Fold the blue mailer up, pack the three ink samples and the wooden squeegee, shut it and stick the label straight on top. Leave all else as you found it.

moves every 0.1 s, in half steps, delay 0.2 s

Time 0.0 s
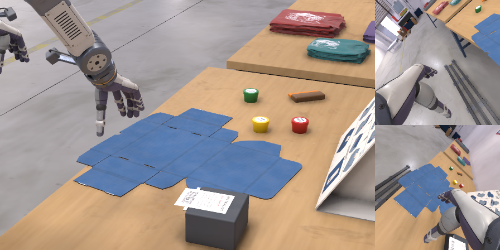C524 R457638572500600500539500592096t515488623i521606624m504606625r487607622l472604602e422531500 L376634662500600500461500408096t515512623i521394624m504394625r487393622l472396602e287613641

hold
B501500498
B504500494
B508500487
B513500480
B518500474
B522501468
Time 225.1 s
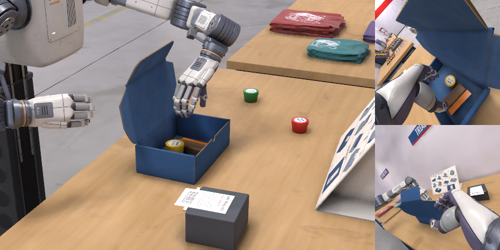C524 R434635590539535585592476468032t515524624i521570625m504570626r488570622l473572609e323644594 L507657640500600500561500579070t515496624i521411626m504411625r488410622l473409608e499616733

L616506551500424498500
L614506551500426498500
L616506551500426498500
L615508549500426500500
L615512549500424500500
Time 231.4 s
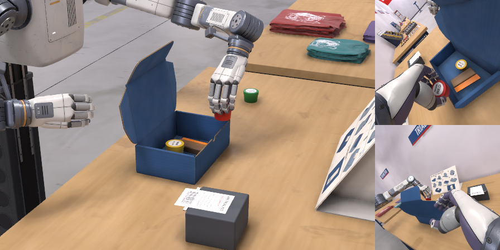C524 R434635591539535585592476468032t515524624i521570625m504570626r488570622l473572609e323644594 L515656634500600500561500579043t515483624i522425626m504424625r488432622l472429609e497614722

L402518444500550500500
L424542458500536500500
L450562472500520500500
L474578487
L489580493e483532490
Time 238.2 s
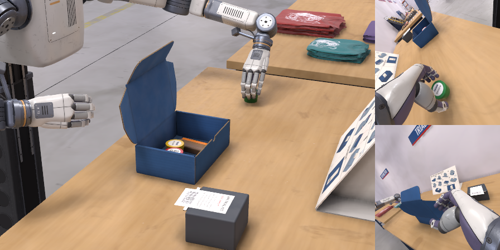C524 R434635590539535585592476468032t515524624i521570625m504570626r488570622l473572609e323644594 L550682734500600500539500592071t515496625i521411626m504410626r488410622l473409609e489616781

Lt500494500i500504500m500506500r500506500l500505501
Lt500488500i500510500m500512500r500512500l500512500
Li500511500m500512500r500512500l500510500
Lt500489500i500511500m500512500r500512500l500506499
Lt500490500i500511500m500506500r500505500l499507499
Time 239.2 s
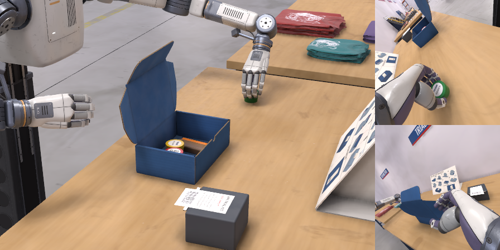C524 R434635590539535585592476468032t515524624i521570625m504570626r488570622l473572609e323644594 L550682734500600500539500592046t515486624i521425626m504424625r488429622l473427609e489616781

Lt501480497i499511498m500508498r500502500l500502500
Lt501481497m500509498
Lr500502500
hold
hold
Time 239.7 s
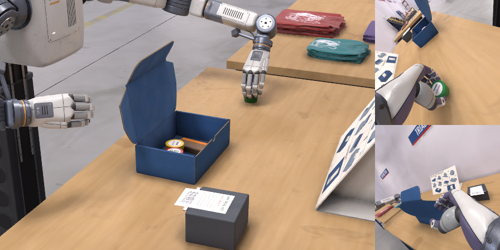C524 R434635590539535585592476468032t515524624i521570625m504570626r488570622l473572609e323644594 L550682734500600500539500592043t516483624i521425626m503424625r488431622l473429609e489616781

L500488500
L500472498
L497450492e500474514
L491434481500502500500e502468514
L482430454500506500500
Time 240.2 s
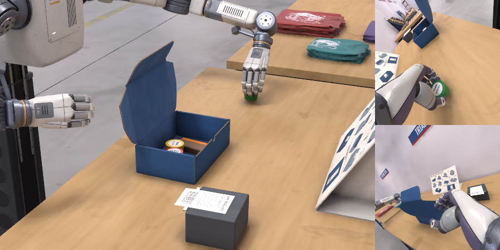C524 R434635590539535585592476468032t515524624i521570625m504570626r488570622l473572609e323644594 L549677733500600500539500592043t516483624i521425626m503424625r488432622l473430609e489614783

L467436422500512500500
L458446397500514500500
L452452383500516500500e522488467
L449458376500516500500e524490456
L449464376500516500500e527492446
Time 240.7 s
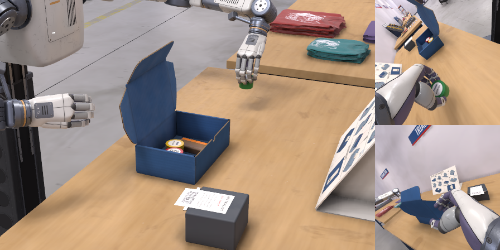C524 R434635590539535585592476468032t515524624i521570625m504570626r488570622l473572609e323644594 L541662713500600500548500588043t516483624i521425626m503424625r488432622l473430609e491609780

L447474374500514500500e526500438
L447486372500512500500e527502428
L446494368498512500500e524506420
L446498370498510500500e521508415
L446500370498510500500e518506407
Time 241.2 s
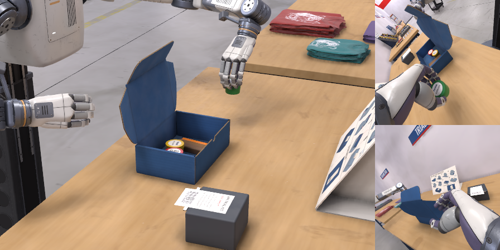C524 R434635590539535585592476468032t515524624i521570625m504570626r488570622l473572609e323644594 L528656681500600501558499581043t516483624i521425626m503424625r488432622l473430609e498609764

L447500372500510500500
L446498370500510500500
L446500370500510500500
L446500370498510500500t500482497e494494382
L447500372498510500500
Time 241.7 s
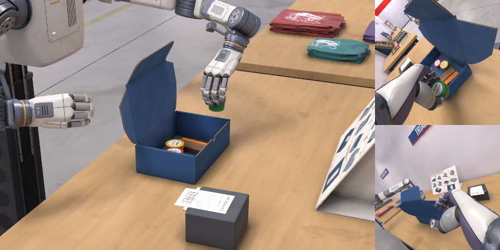C524 R434635591539535585592476468032t515524624i521570625m504570626r488570622l473572609e323644594 L515656648500600501565500576043t516483624i521425626m503424625r488432622l473430609e501610738

L447504376500510500500
L451516387500508498500
L462538410500506498500
L473560437
L487578465e472526457
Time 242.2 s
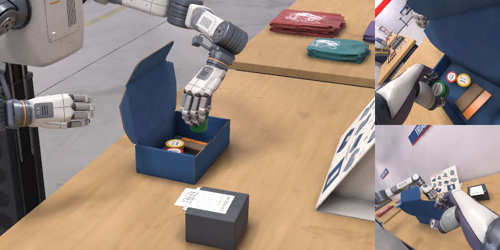C524 R434635590539535585592476468032t515524624i521570625m504570626r488570622l473572609e323644594 L503660619500600501571500571043t515483624i521425626m504424625r488432622l473430609e494610709

L494582485498500500500e480522474
L499576496e486520484
L500560498
L500542500
L500522500
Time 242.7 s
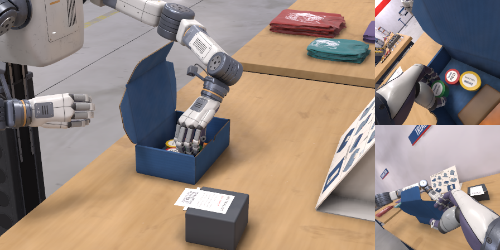C524 R434635590539535585592476468032t515524624i521570625m504570626r488570622l473572609e323644594 L501678614499600500571500570043t515483624i521425626m504424625r488432622l473430609e488616701

hold
L500502500
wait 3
Lt500490499i500505499m500505499
Lt500499500i500500501m500501500
Lt500502500i500498500m500498500r500498500l500498500
Lt500504500i500496500m500496500r500495500l500495500
hold
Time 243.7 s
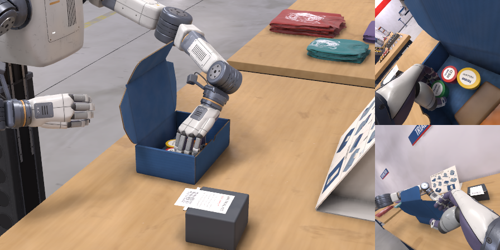C524 R434635590539535585592476468032t515524624i521570625m504570626r488570622l473572609e323644594 L501681614500600500571500570046t515485625i521424626m503424626r488432622l473429609e487618700

hold
Lt500499500r500492500l500493500
hold
L500490500m501500500
L500472500t500499500
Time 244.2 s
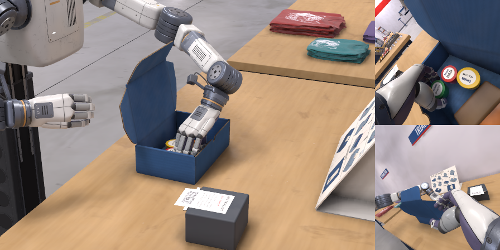C524 R434635590539535585592476468032t515524624i521570625m504570626r488570622l473572609e323644594 L501681614500600500571500570051t515487625i521421626m503420626r488422622l473420610e487618700

L500444500
L500420500
L500418500t500498500i500501500m500501500r500505500l500505500
L500434502t500492499i500504499m500503499
L504448516499494506500t500498500i500501500m500501500e520474528
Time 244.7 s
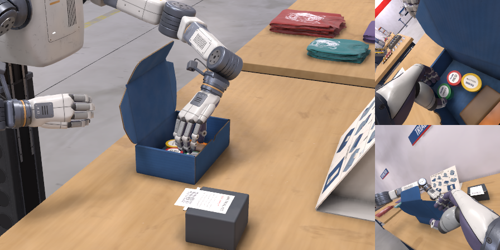C524 R434635590539535585592476468032t515524624i521570625m504570626r488570622l473572609e323644594 L501667614500600500571500570050t515486625i521421626m504420626r488421622l473420609e491612703

L513444539498484512500t500492499i500505499m500503499
L526448571497474523500t500499500i500503500m500504500
L534460602497462535500t500495500m500501500
L541474624495454541500t500502500m500502500e530524653
L542480632494450543500m500501500e516528663
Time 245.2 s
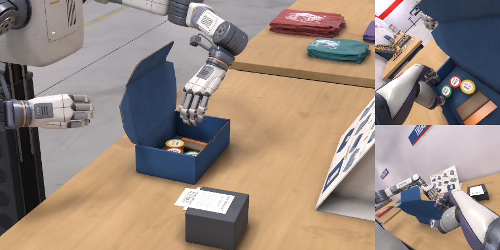C524 R434635590539535585592476468032t515524624i521570625m504570626r488570622l473572609e323644594 L505654630483598496554513583038t515478624i521426625m504425625r488425622l473423609e498610721

L540480634494450545500e499526662
L538482634494450545500e484526653
R512500498501496504500 L535482630496450545500e473516645
R533498494501488510500 L530482621496452543500e462510636
R559496488504480514500 L517482601495454541500e457508619
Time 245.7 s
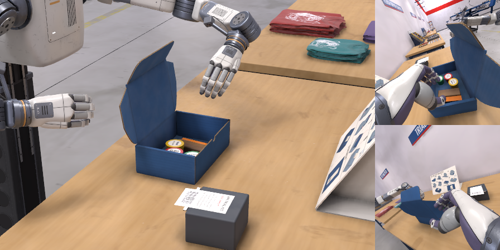C524 R435635590537536586593478469032t515524624i521570625m504570626r488570622l473572609e323644593 L513648662453585476505529595040t515481624i521426625m504426625r488425622l473423609e497615761

R575496486504476518500 L499486569495462535500e460502594
R581496485505474522500 L486488544496468531500
R580496483505474522500e596436405 L477488537498468531500
R571496485505478520500e593450429 L465484537497460535500
R555496489502484516500e581474457 L451480539493450541500
